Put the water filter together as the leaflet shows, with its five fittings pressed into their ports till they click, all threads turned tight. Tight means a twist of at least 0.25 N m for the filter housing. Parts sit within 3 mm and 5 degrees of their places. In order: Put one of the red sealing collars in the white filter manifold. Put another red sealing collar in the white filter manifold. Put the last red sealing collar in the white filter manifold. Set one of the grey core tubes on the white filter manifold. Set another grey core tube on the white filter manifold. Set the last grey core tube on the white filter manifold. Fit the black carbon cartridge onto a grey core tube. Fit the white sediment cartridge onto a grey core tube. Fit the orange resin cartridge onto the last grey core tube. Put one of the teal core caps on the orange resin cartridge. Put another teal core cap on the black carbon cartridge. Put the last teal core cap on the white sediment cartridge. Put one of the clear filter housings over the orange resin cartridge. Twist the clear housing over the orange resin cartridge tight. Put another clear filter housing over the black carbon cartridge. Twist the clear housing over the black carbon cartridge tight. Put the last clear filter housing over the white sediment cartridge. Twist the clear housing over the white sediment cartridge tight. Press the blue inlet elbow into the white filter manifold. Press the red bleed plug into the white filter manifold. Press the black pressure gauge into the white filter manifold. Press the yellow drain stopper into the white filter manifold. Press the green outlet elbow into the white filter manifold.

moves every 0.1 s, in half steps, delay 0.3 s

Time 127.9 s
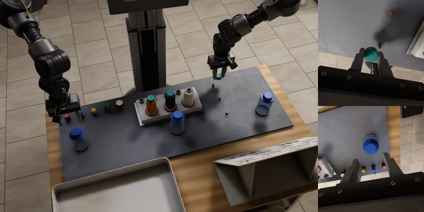C554 R415752416500600500404500474058e384660465 L564783496501600493403500474031e615682500

L425446437488500497500
L423448436488500497500
L424452434488500497500
L427460437490500498500e414462467
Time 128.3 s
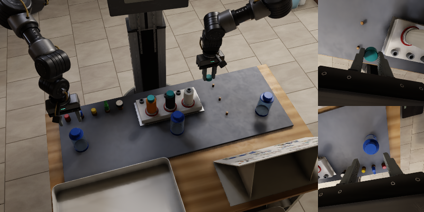C554 R415752416500600500404500473058e384660465 L552773485503599488404500474031e603675491

L434470442490500498500
L449486456492500499500
L468502473494500499500
L486506487
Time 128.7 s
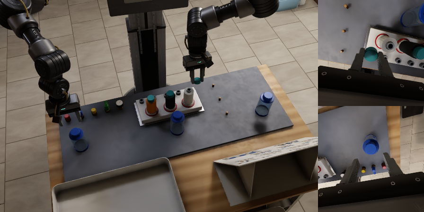C554 R415752416500600500404500473058e384659465 L538763473506598481404500474031e587667483

hold
hold
L502500501
L500500500
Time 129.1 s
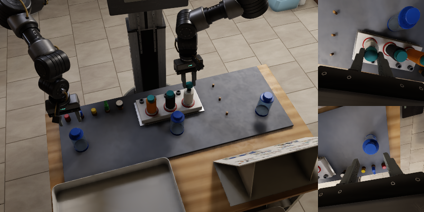C554 R415752416500600500404500473058e384659464 L530762466506597477404500474031e578666480

L500506500
L500516500
L502520501
L503514499
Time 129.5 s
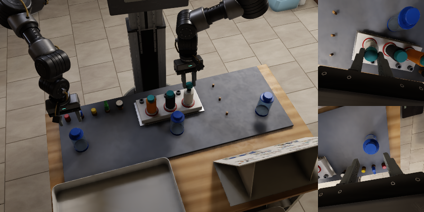C554 R415752416500600500404500473058e384659464 L530762466506597476404500474031e578666480

L502506496
L502502495
L502502495
L502500495
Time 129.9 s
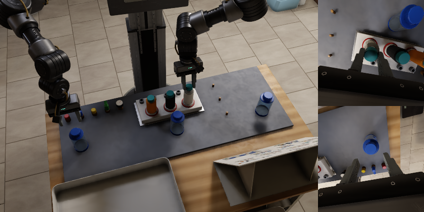C554 R415752416500600500404500473058e384659464 L530765466506597477404500474031e578668480

L502502496
L501502498503500499500
L500504500510500502500
L498504499517500505500
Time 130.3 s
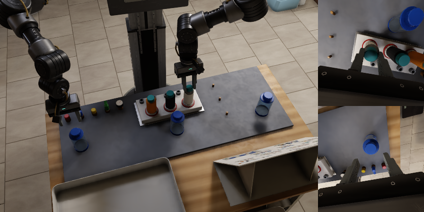C554 R415752416500600500404500473058e384659464 L531766465506597476404500474031e579669480

L499506502523500508500
L499506502525500507500
L501508503524500506500
L499508502519500506500
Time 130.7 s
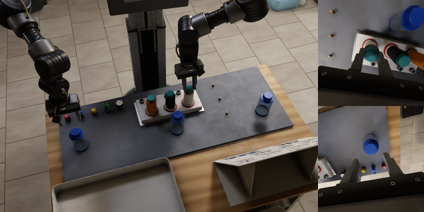C554 R415752416500600500404500473058e384659464 L531766465504599484404500474031e581670480

L499506502511500505500
L499502502505500502500
hold
hold
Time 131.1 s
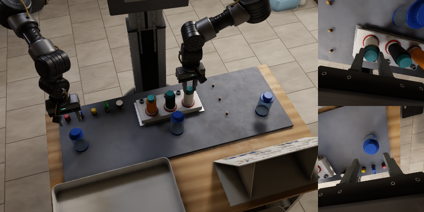C554 R415752416500600500404500473058e384659464 L531768465500600498404500474031e583672481

L500500500500500500514
hold
hold
hold
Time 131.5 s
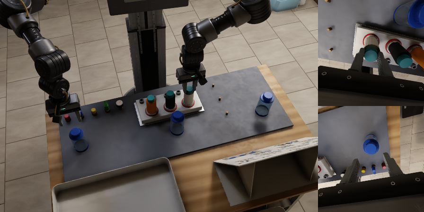C554 R415752416500600500404500473058e384659464 L531768465500600500404500474031e583672481

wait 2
R500516500 L500476500
R500532500 L509452500
R501550503 L543444493
R501554503 L582458488501500498513e562460532
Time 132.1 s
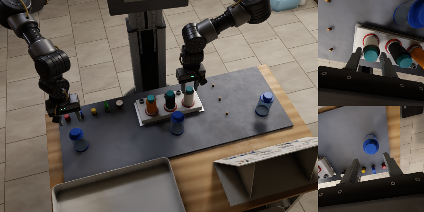C554 R415752416500600500404500473058e384659464 L531768465500600500404500474045e583672481

R502546501 L610470483
R503532499 L622474481
R502516501 L624478480
L624478480
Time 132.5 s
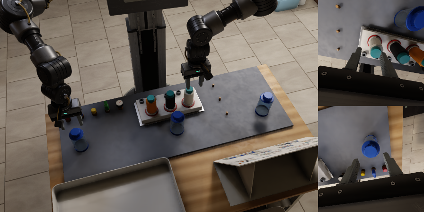C554 R415761417500600500404500473058e385665463 L540759464500600500404500474056e593664486

L622480481
L619482482e556486551
L617486482e548486545
R500500500 L611488481
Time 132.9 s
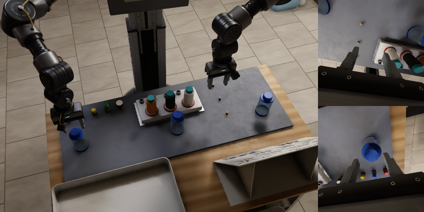C554 R415764417500600500404500473058e385667463 L564754460500600500404500474058e609661497

L585494485
L557502490
L527504494
hold
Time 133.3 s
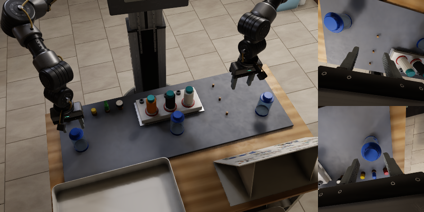C554 R415764417500600500404500474058e385667463 L584752457500600500404500474058e616659503

L500500500
hold
hold
R501518498
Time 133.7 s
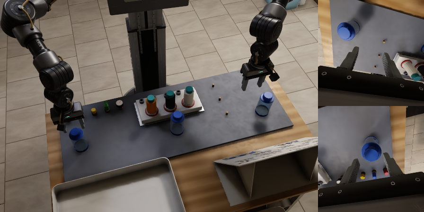C554 R415765417500600500404500473058e385667463 L592752455500600500404500474058e618660505

R501538498e502538496
R501544498e500542496
R499532497
R499514497
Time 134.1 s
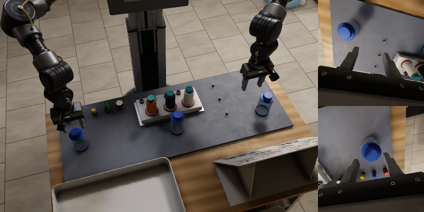C554 R415765416500600500404500474058e385667462 L592752455500600500404500474058e618660505

hold
L501500503
R502498501500500500460
R500500500500500500460
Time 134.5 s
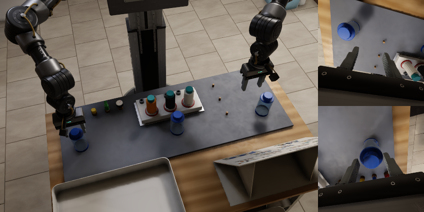C554 R415772416500600500404500473058e385673462 L592752455500600500404500474058e618660505

R500500500500500500460
R499500502500502500460
R499500502500502500490
R499500502500500500490
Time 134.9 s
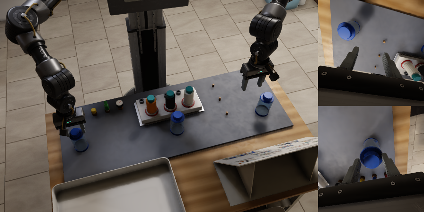C554 R415772416500600500404500473044e385674462 L592752455500600500404500474058e618660505

R500500500500498500490
hold
hold
hold
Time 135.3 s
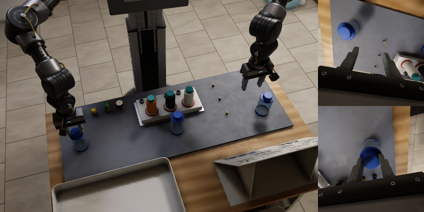C554 R415772416500600500403500474036e385674462 L592752455500600500404500474058e618660505

hold
R518478510499492502500
R539456521500482500500
R564438533500470500500
R579436544500464500500
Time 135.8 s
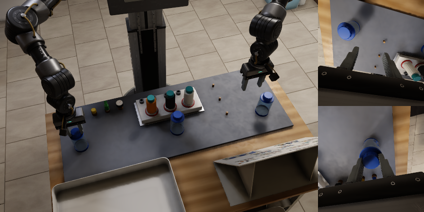C554 R415772416500600500404500473036e385673462 L592752455500600500404500474058e618660505

R589438546500460500500
R589444546500460500500
R588450543502458501500
R587452545502458501500
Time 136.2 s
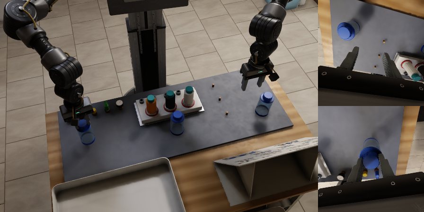C554 R425762422500600499409500458036e387667462 L592752455500600500404500474058e618660505

R589454546503458499500e553458493
R588454548501460498500
R588456548500458500500
R588458548500458500500
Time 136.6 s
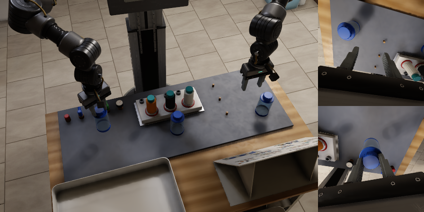C554 R445751431500600500427499432036e397657460 L592752455500600500404500474058e618660505

R589460546500458500500
R588462543500460500500
R587464545501460498500
R587466545503460499500
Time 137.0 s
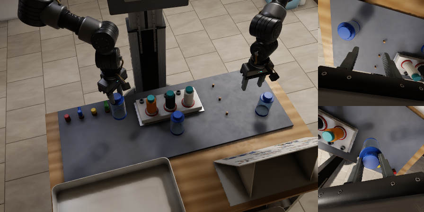C554 R460744439500600500446499416036e406652459 L592752455500600500404500474058e618660505

R585472544500460500500e576472511
R578480541500464500500e573476512
R560494533500472500500
R539502520501482498500
